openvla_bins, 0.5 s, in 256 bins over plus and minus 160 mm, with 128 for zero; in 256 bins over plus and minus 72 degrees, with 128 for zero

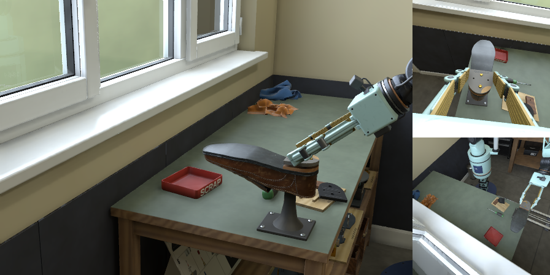R 237 32 1332, -73 49 47, 39 -27 88, 76. Base. Camera 1429, 2 -95 -31

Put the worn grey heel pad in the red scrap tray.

101 86 146 128 128 128 94 128 128 128
